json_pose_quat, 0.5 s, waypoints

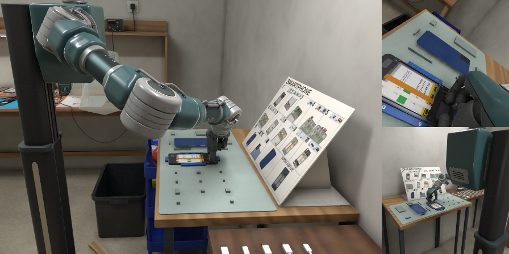R 461 -50 864, -5 1 -100, 6 100 0, 9, tips 17 29 104, 18 62 104, 7 44 72, -10 40 65, -21 39 58. Base. Camera 308 -979 1306, 9 94 -33, 100 -8 2
{"arm": {"position": [0.461, -0.050, 0.864], "rotation": [0.027, -0.032, -0.999, -0.002], "gripper": 0.009, "thumb": [0.017, 0.029, 0.104], "index": [0.018, 0.062, 0.104], "middle": [0.007, 0.044, 0.072], "ring": [-0.010, 0.040, 0.065], "little": [-0.021, 0.039, 0.058]}, "base": [0.000, 0.000, 0.000]}

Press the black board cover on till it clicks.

{"arm": {"position": [0.461, -0.049, 0.858], "gripper": 0.019, "thumb": [0.017, 0.023, 0.107], "index": [0.017, 0.071, 0.108], "middle": [0.006, 0.044, 0.075], "ring": [-0.010, 0.041, 0.066], "little": [-0.021, 0.039, 0.060]}}
